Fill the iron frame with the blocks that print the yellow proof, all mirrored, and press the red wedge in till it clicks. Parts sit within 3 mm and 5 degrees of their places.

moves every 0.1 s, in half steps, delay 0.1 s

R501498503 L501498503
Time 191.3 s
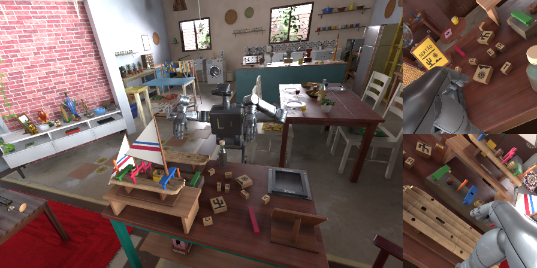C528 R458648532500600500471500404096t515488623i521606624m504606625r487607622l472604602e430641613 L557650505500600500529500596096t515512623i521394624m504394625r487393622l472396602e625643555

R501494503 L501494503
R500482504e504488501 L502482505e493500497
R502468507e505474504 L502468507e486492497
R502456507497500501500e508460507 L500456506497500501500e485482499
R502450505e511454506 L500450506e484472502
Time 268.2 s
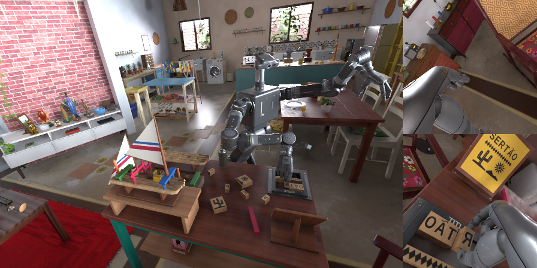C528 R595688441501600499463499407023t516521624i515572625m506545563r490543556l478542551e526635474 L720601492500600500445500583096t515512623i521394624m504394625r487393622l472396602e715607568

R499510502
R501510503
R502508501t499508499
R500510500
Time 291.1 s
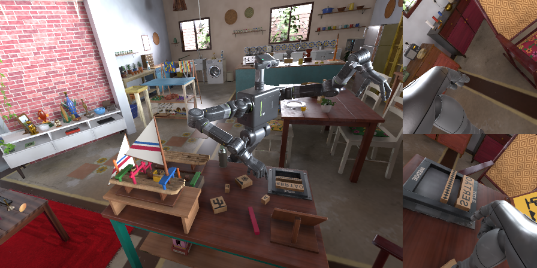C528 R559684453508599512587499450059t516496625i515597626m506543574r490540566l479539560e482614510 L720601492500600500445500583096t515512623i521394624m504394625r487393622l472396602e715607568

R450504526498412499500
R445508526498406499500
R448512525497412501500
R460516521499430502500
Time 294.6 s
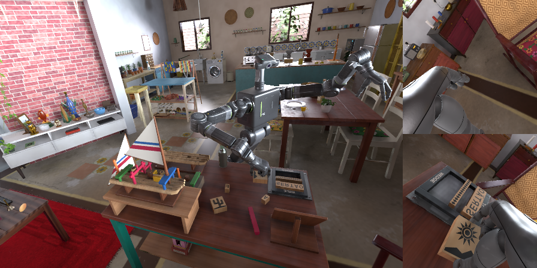C528 R565681450505599512594499466046t515505625i515589626m506543565r490541558l479540553e485618504 L720601492500600500445500583096t515512623i521394624m504394625r487393622l472396602e716607568

R565494499498562499500t501511500m500501499l500501499
R564496505498560499500
R563496509500562500500m500501499r500502499l500501499
R565496514500566500500
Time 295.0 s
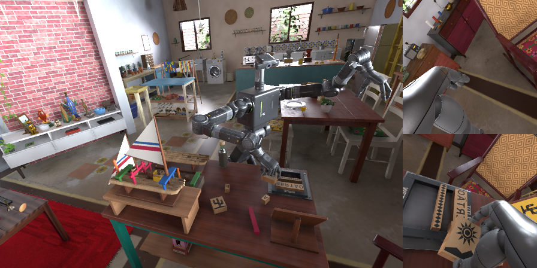C528 R577681449509599508572499430047t515505625i515589626m506544563r490542557l478541552e488621500 L720601492500600500445500583096t515512623i521394624m504394625r487393622l472396602e716607568

R569496520500572500500e560540439
R575496527498576499500e586550426
R587498535498584499500e626566411
R592504546498590499500e661576409
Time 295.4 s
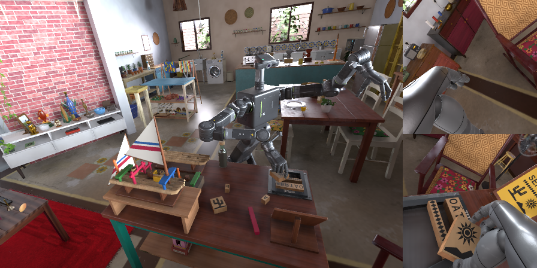C528 R591681452512599504533499405047t515505625i515589626m506545563r490543556l478541551e499629489 L720601492500600500445500583096t515512623i521394624m504394625r487393622l472396602e715607568

R584506549497584501500e671570426
R572510547499572502500e660560452
R547512535501550503500e612536474
R524516522501528503500e564516488
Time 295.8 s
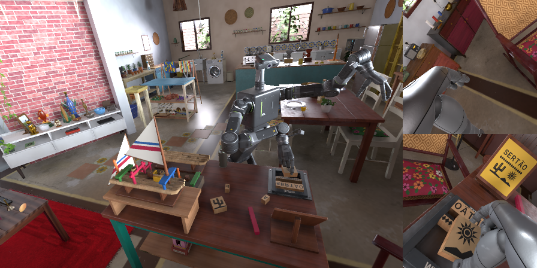C528 R607682460512599495478498403047t515505625i515589626m506545563r490543556l478541551e529642475 L720601492500600500445500583096t515512623i521394624m504394625r487393622l472396602e715607568

R505510508499512502500e524502494
hold
hold
hold
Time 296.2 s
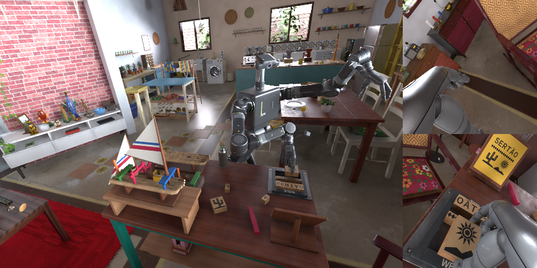C528 R611684462511599494465498406047t515505625i515589626m506545563r490543556l478541551e538644473 L720601493500600500445500583096t515512623i521394624m504394625r487393622l472396602e716607568

hold
hold
R499498502
R497498501
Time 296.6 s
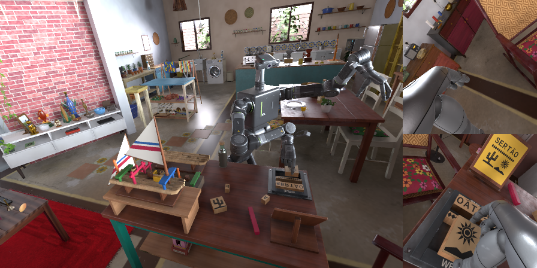C528 R611684462511599494465498406047t515505625i515589626m506545563r490543556l478541551e538644473 L720601492500600500445500583096t515512623i521394624m504394625r487393622l472396602e715607568

hold
hold
R499498502
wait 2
R499504504503500499500
R497512503506500500500e496492499
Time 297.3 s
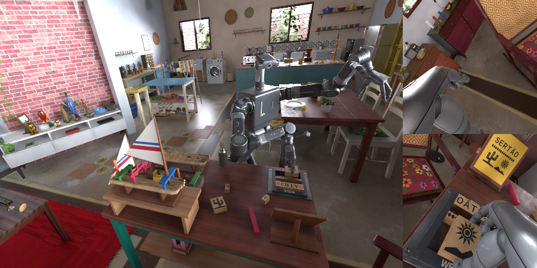C528 R611685462511599494465498406047t515505625i515589626m506545563r490543556l478541551e538644473 L720601492500600500445500583096t515512623i521394624m504394625r487393622l472396602e716607568

R495518502508500501500e493486497
R494516500507500498500e487488499
R494514500505500498500e487496501
R494510498505500498500
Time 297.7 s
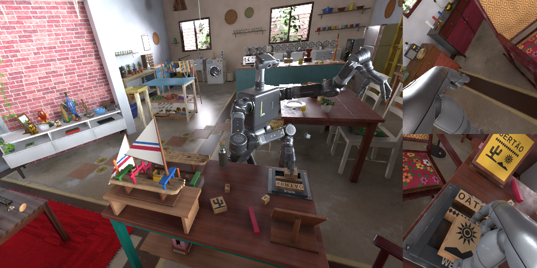C528 R610688462511599499465502406047t515505625i515589626m506545563r490543556l478541551e536643473 L720601492500600500445500583096t515512623i521394624m504394625r487393622l472396602e716607568

R495506496
R495502492500500500500
R493500489496500500500
R494500487493500502500
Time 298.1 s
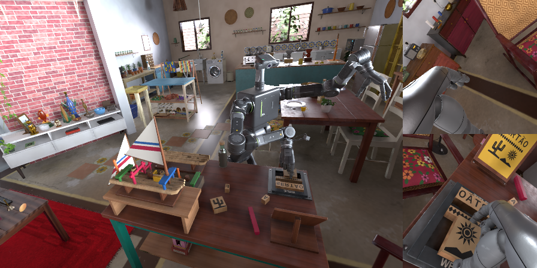C528 R609690461512599501465505406047t515505625i515589626m506545563r490543556l478541551e534643473 L720601492500600500445500583096t515512623i521394624m504394625r487393622l472396602e716607568

R494500487490500503500
R494500487492500503500
R494498487
R494498487
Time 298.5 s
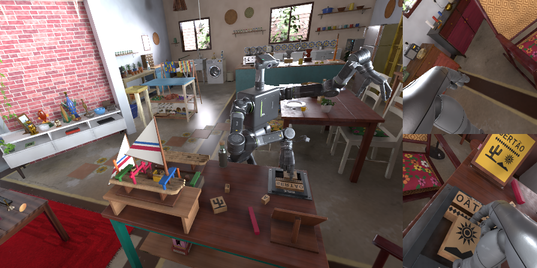C528 R608690458510599496465500406047t515505625i515589626m506545563r490543556l478541551e534643473 L720601492500600500445500583096t515512623i521394624m504394625r487393622l472396602e716607568

R495498490
R496496494
hold
hold
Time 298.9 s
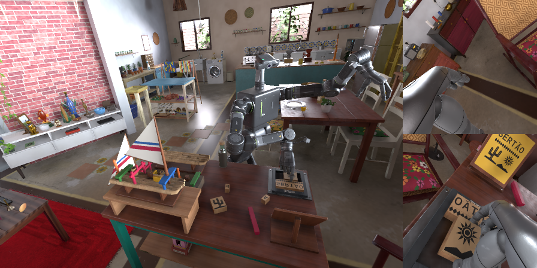C528 R607691456510599496465499406047t515505625i515588626m506545563r490543556l478541551e533642474 L720601492500600500445500583096t515512623i521394624m504394625r487393622l472396602e716607568

hold
R501498503
R505496504497500501500
R511496506
